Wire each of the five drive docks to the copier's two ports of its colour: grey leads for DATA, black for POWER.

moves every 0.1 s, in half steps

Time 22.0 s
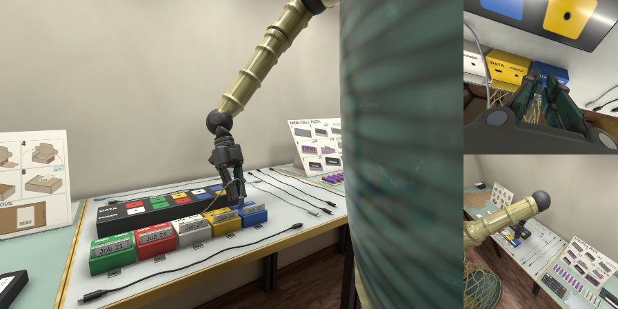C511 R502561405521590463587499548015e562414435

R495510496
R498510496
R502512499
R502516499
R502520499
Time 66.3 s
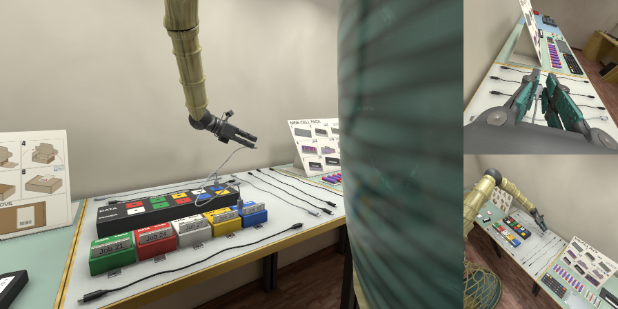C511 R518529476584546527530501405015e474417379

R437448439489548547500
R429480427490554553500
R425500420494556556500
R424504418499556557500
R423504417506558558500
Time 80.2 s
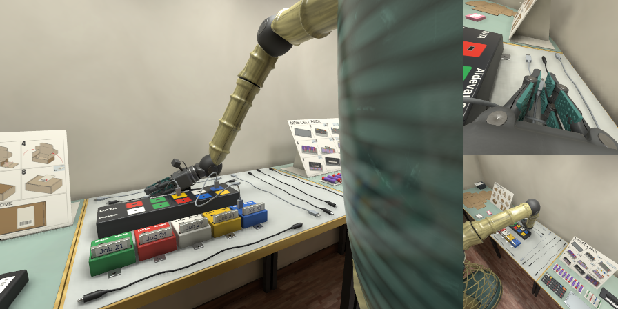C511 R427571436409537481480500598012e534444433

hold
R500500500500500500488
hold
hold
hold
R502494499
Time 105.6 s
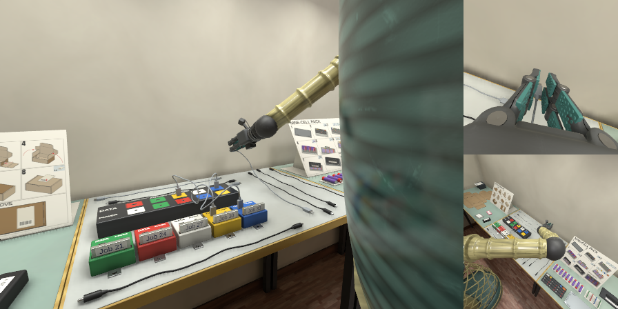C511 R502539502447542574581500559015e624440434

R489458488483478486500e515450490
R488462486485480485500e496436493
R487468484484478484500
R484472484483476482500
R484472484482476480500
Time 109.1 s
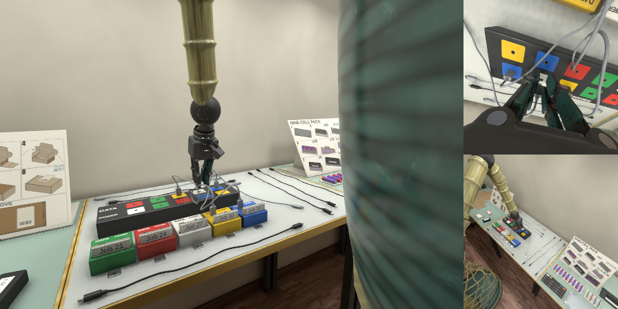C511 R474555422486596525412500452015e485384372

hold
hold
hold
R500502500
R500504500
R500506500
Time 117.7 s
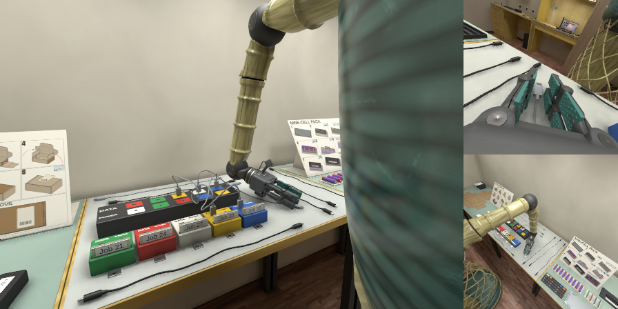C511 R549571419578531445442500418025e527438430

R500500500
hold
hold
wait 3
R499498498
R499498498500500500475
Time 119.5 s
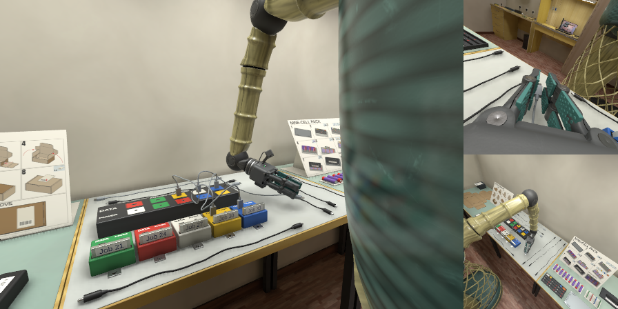C511 R549562419577531445442500418015e529429429

R500498500
hold
R500496500
R499484498
R499464498
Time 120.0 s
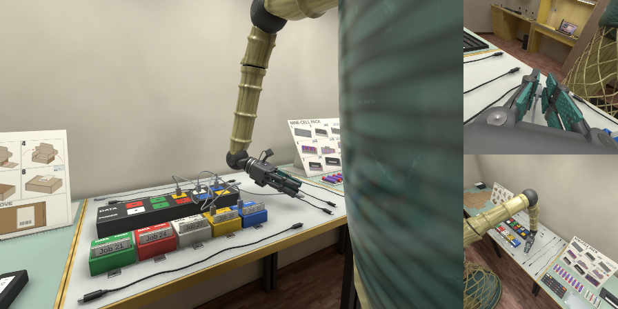C511 R549562420578531445442500418015e529428429

R496430497501496502500e514436492
R492400493502492504500e517400482
R481384485507480510500e504374461
R466382475510466515500e494358442
R452396467510452522500
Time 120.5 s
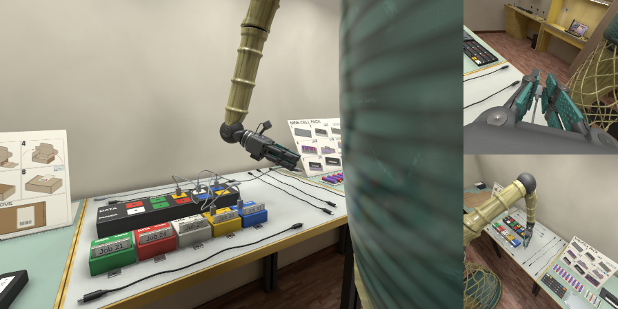C511 R545536417582540459455500411015e531399421

R443420463509444529500
R441454462507436535500e479394420
R436480462503432539500e484414429
R434496463498430542500e492430439
R432500466493430542500e504438448
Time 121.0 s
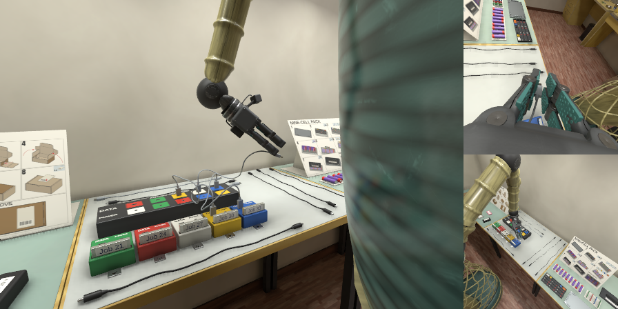C511 R531525408576565505507500400015e526372401

R430502467488430541500e518448463
R429502470483430539500e534458479
R429504475476430536500e549470498
R428506476472428533500e562482519
R423506476468428529500e571498534
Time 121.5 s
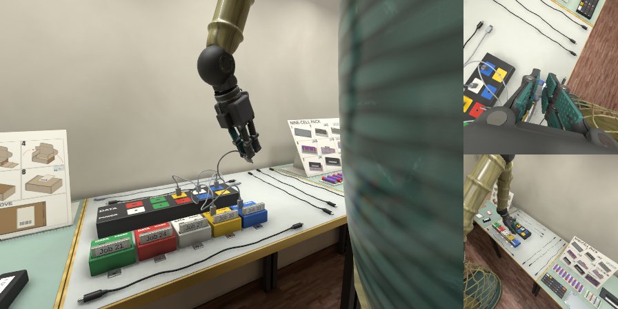C511 R512525400535588531567499426015e534362396

R419506476463430524500e574512549
R420508478463434520500e570528558
R421508479463434516500e565544565
R423510480465438510500e557564571
R425510479466442505500e548580576
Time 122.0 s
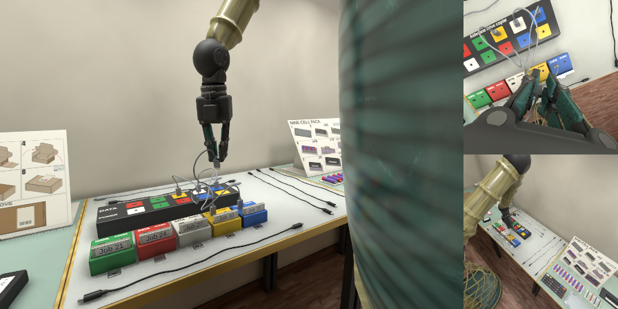C511 R488527392502600508599499487015e550371411

R426520477464444501500
R425536475464444497500
R425554475465446494500
R432578475470452491500
R445596478476460493500
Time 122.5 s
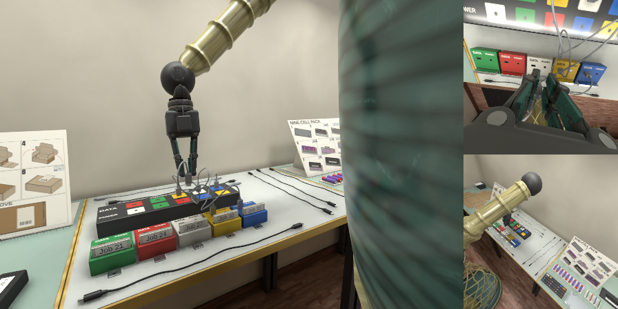C511 R470536386507598482594499534015e545400426

R466596484484474495500e442602518
R487582493e463574511
R500556500498498501500
R503532501
hold
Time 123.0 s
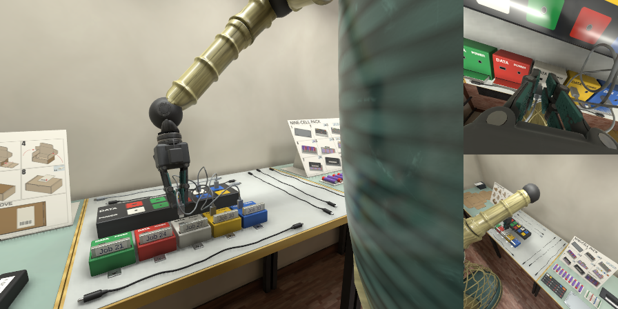C511 R464556384513596475587501549015e535417429

R500504500
hold
hold
hold
hold
R499502498
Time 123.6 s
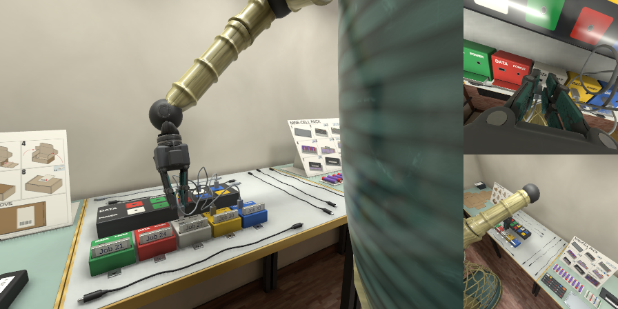C511 R464557384514596475587500549015e535417429

R499506498
R499510498
R499510498
R499510498
R499510498
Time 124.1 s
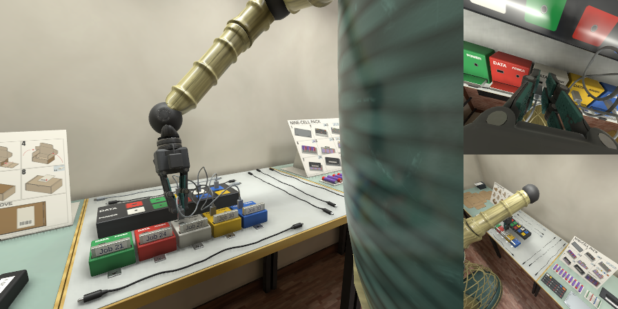C511 R464559383514596475587500548015e534419429

R500508500
R503504501
R504502503
R505502502
R503502501
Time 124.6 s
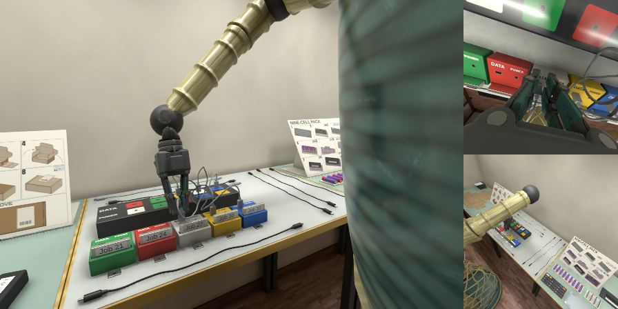C511 R464561384513596474588501548015e534419429

R500504500500500500500
R499508498
R499510498
R499512498
R499514498
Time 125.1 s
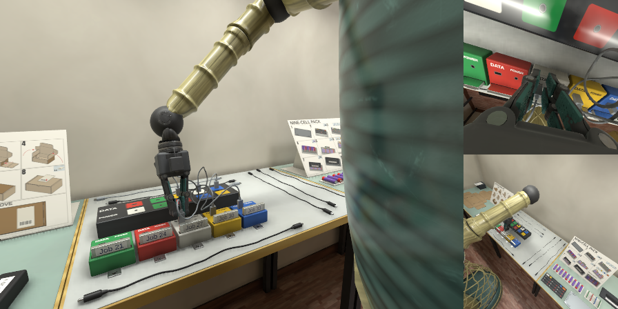C511 R464562384513596474588501548015e533420429

R500516500
R502516499
R502518499
R502522499
R502526499
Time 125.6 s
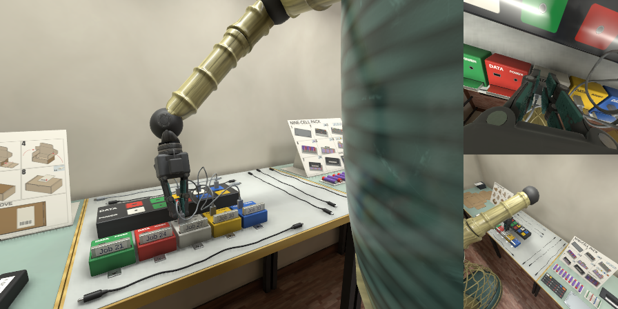C511 R464563384514595473588501548015e533422429

R502530499
R500500500501500502500
R502498499503500501500
hold
hold
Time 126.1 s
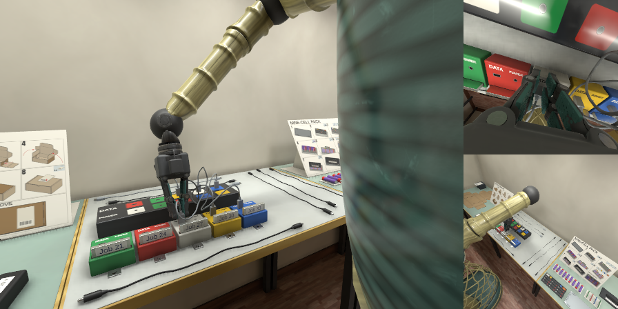C511 R464563384514595473588501548015e533421429

hold
R500500500
R502500499503500501500
R502498499
R502498499
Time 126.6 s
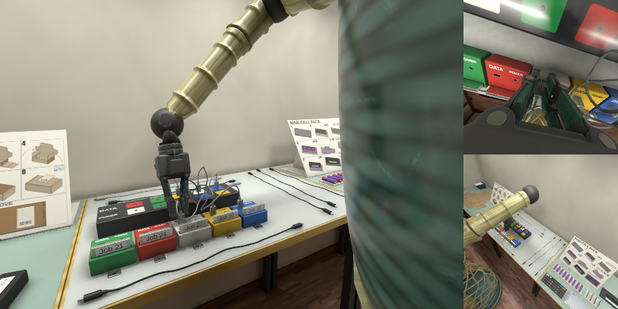C511 R464563384513596474588501548015e533420429

hold
hold
R502498499500500500512
hold
hold
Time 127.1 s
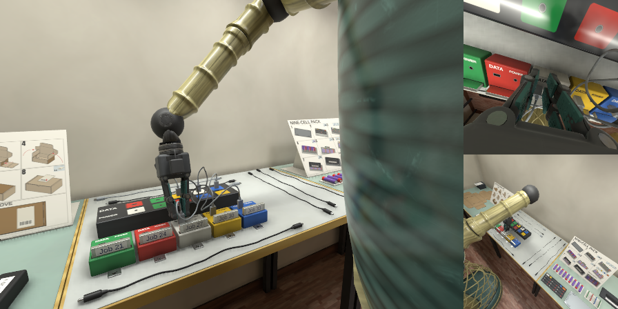C511 R464563383512596475588501548026e533420429

hold
R500498500499500498503
R500484500
R503464501503502501500
R516436505506512503500
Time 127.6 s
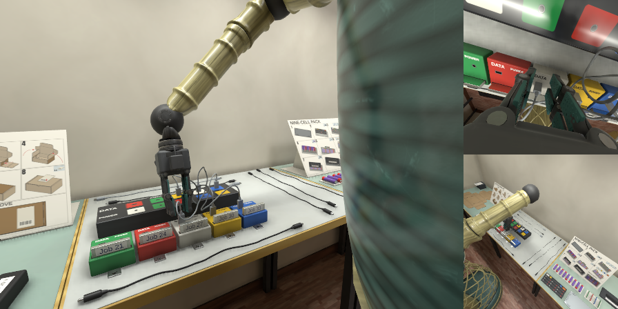C511 R464559384513596475588501548030e534417429

R534416509511524503500e559414495
R556418515517540507500
R572432520524552507500
R579450521527556504500e527376449
R576466518526556502500
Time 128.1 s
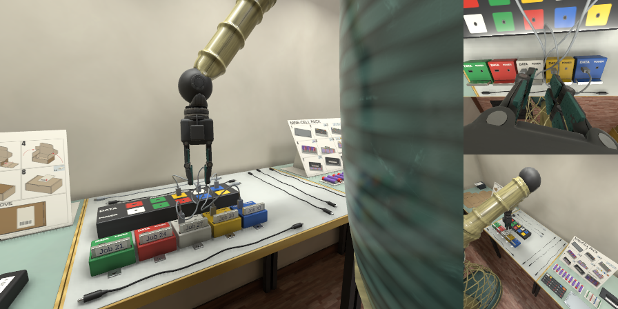C511 R477541387501599487599501517030e547388422

R573480517527554499500
R570490516527554495500e446418422
R571494514527554492500e448442433
R576494514528558489500e455462447
R578494514528562485500e460476460
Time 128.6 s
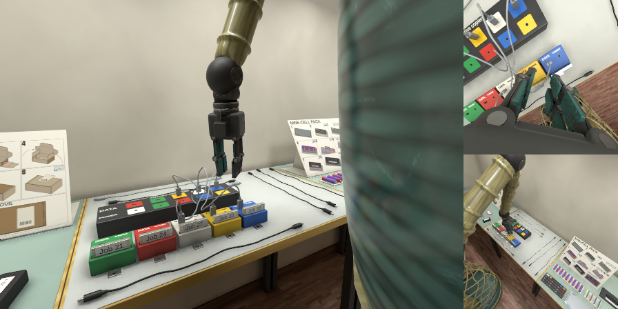C511 R497537391503599511594501466030e538369404

R580496513528566480500e459490470
R582496512526570477500e455498476
R579496512524570473500e456504483
R580496513522570470500e465514494
R577498515516570466500e480526509
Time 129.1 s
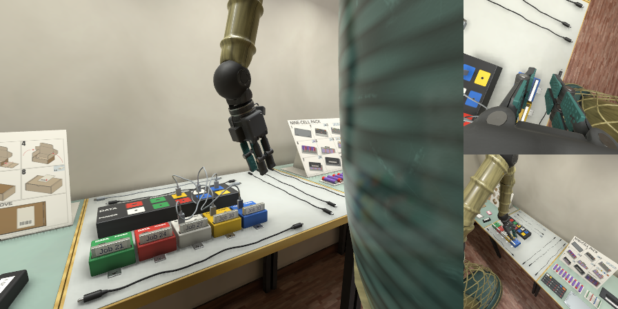C511 R521535395537590522550501414030e529368399

R575498516513572466500e495532525
R571498518508570464500e513540541
R570498519503570464500e526546552
R571498521498570462500e541552559
R570500524494570464500e553556564
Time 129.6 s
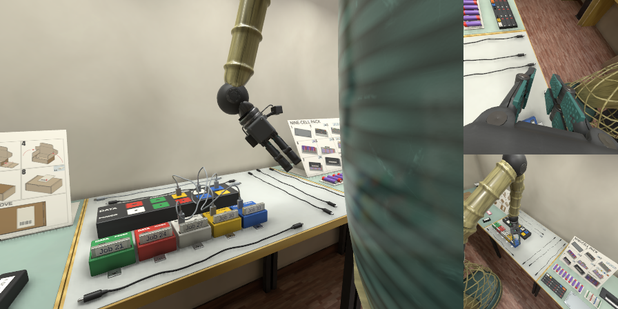C511 R541534400569572491487500401030e535378410

R569502526488570465500e566560567
R570504528485570467500e576566568
R568516529482568471500e582576567
R566532530481564474500e581590565
R564554529479558477500
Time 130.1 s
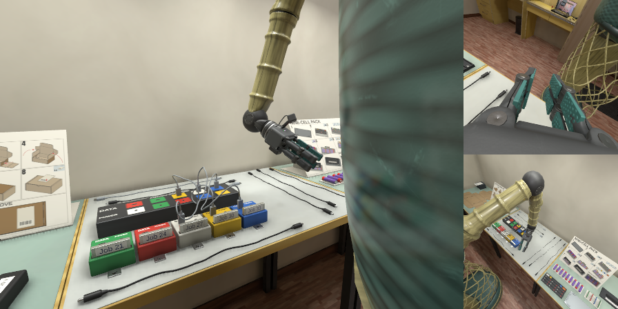C511 R559538408563547438430500428030e556396427

R555572527479552482500
R545588521484542488500
R534596513489530492500e538616536
R518588504494516497500
R506570499497506499500
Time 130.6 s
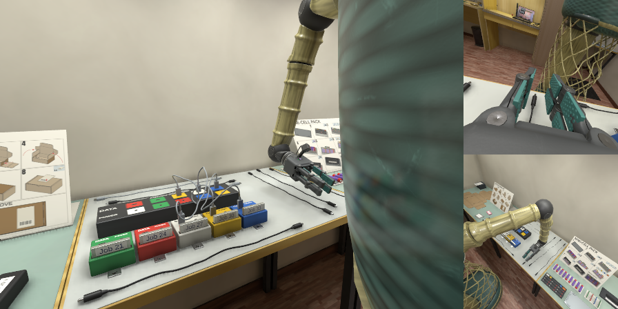C511 R570558413542531415410500456030e567426439

R497546499
R496526497
R499510498503500501500
hold
hold
